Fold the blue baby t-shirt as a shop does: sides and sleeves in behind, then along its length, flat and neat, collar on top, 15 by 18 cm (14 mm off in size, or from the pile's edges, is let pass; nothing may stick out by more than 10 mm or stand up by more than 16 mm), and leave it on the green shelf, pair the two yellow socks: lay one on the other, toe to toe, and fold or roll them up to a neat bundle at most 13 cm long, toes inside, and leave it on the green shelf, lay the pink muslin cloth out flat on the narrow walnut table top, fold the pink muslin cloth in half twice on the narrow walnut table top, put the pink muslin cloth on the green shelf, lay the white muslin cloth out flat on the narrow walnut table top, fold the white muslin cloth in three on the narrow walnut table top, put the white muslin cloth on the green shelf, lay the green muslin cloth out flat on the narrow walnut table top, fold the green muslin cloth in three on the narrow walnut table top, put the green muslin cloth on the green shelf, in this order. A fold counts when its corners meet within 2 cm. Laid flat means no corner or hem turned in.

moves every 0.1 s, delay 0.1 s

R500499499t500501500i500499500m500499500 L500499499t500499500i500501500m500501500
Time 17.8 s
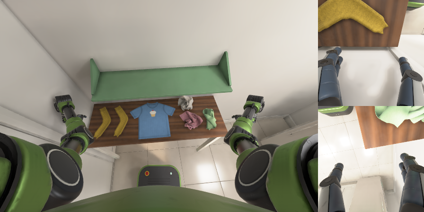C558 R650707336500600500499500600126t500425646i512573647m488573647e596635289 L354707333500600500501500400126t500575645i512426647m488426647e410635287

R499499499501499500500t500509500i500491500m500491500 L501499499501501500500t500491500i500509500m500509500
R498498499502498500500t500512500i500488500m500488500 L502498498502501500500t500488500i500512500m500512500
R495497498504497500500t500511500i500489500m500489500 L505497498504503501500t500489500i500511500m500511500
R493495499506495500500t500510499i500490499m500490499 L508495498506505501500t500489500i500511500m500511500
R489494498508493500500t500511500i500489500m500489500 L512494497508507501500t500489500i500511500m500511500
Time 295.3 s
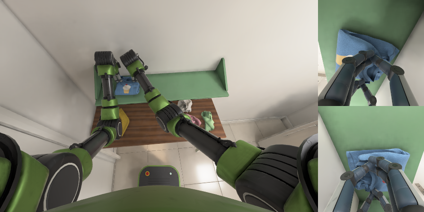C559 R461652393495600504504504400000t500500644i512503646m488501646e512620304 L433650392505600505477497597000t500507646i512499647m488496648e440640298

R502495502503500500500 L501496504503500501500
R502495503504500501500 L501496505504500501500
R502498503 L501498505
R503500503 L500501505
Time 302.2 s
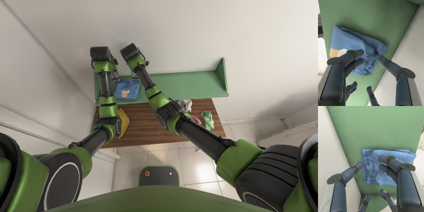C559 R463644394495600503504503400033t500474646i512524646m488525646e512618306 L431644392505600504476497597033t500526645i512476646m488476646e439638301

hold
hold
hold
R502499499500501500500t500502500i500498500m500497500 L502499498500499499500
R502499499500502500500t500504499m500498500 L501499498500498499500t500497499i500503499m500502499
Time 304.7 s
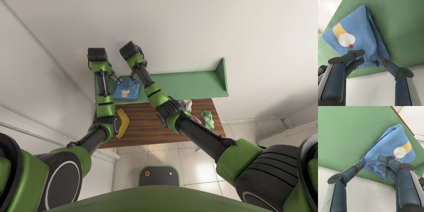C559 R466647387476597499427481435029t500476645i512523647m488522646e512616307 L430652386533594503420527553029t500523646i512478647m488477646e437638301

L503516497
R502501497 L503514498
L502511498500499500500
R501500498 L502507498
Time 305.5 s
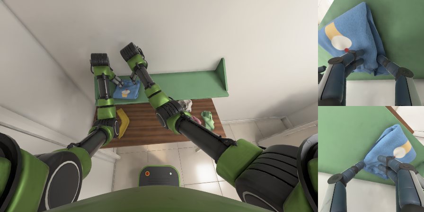C559 R466648386476597499425481436029t500476645i512523647m488522646e512617307 L431658386534594503419528551029t500523646i512478647m488477646e437639299

hold
Lt500495500i500504500m500504500
Lt500494500i500505500
Lm500505500
Lt500494500i500505500m500505500
Lt500494500i500505500m500505500
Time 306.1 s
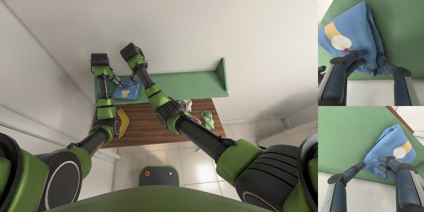C559 R466648386476597498425481436029t500476645i512523647m488522646e512617307 L431657386534594503419528551019t500518646i512482647m488481646e437639299

Lt500494500i500505500m500505500
Lt500494500i500505500m500505500
Lt500494500i500505500m500505500
Lt500494500i500505500m500505500
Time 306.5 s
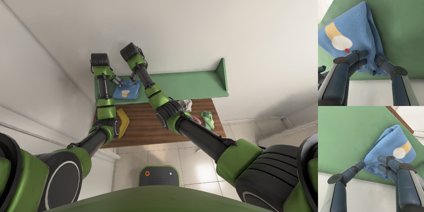C559 R466648386476597498425481436029t500476645i512523647m488522646e512617307 L431657386534594503419528551006t500510646i512487647m488487647e437639299

Lt500494500i500506500m500505500
Lt500493500i500506500m500506500
Lt500493499i500507499m500507499
Lt500497499i500509499m500508499
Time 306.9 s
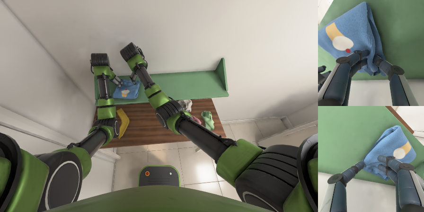C559 R466648386476597498425481436029t500476645i512523647m488522646e512617307 L431657386534594503419528551002t500508648i512489648m488489648e437639299

Li500505498m500509498
Lt500486493i500511495m500510495
Lt500476488i500517491m500516492
Lt500470483i500522489m500521489
Li500522489
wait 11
L501498498
L500497498
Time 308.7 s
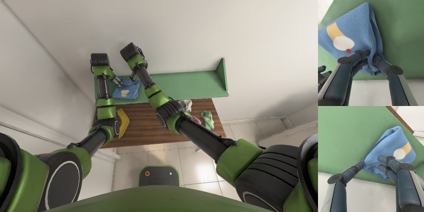C559 R466648386476597498425481436029t500476645i512523647m488522646e512617307 L431657386534594503419528551000t500507647i512491648m488491648e437639299

L500494498
L499492498
L499489498
L498487498
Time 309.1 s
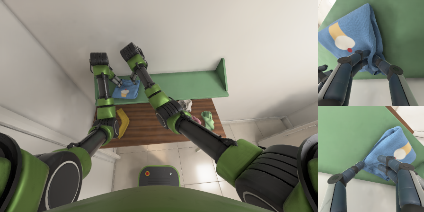C559 R466648386476597498425481436029t500476645i512523647m488522646e512617307 L430656386534594503419528551000t500507647i512491648m488491648e437639299

L499487498
L499488497
L499490498
L500492498
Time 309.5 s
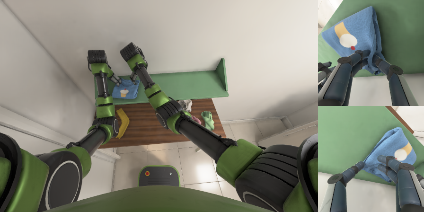C559 R466648386476597498425481436029t500476645i512523647m488522646e512617307 L430652386534594503419528551000t500507647i512491648m488491648e436638300

L500495498
hold
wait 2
L502498498
L502496498
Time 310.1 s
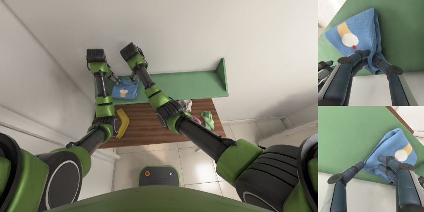C559 R466648386476597498425481436029t500476645i512523647m488522646e512617307 L429651385534594503419528551000t500507647i512491648m488491648e436638301

L503494497
L503492496
L503491496
L503490496
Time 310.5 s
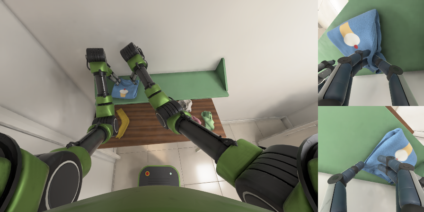C559 R466648386476597498425481436029t500476645i512523647m488522646e512617307 L430649385534594503419528551000t500506647i512491648m488491648e436637301

L503491496
hold
L502496497
hold
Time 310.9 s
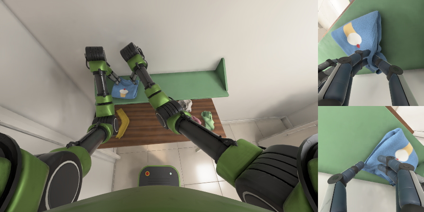C559 R466648386476597498425481436029t500476645i512523647m488522646e512617307 L430647384534594503419528551000t500506647i512491648m488491648e436637301

hold
hold
L502499499500500499500t500473484m500521489
L504499498t500481489i500515492m500515492
L505500498500500498500t500498496i500503497m500503497
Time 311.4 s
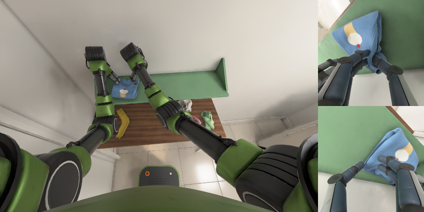C559 R466648386476597498425481436029t500476645i512523647m488522646e512617307 L431647384535594503419529551000t500506647i512491648m488491648e436637301

L505500497501500498500t500509499i500494499m500494499
L505500497501500497500t500511499i500493499m500493499
L505500497t500511500i500492500m500492500
L505500498500500497500t500506500i500496500m500496500
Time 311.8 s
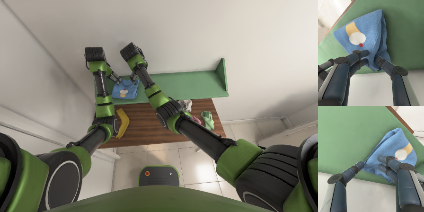C559 R466648386476597498425481436029t500476645i512523647m488522646e512617307 L432647384537593504420531551016t500517646i512484647m488484647e436638301

L506500498t500501500m500499500
L506500498500500498500
L506500497500500498500
hold
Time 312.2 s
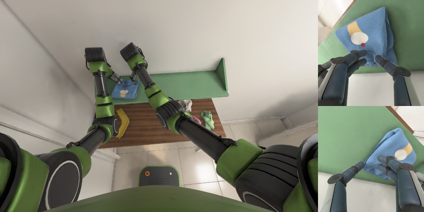C559 R466648386476597498425481436029t500476645i512523647m488522646e512617307 L433648383540592503420532551017t500517645i512484647m488484647e436638300

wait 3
L501499499
hold
hold
L500499500t500509500i500492500m500492500
L498499500
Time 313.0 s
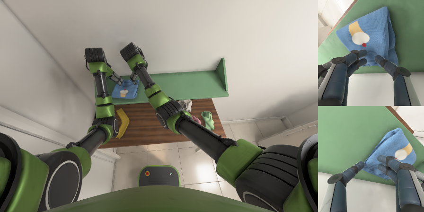C559 R466648386476597498425481436029t500476645i512523647m488522646e512617307 L434648383540591503421533551017t500517645i512483647m488484647e436638300

L495499502
L493500503500500501500t500503500
L491500504500500502500
L491501504500500503500
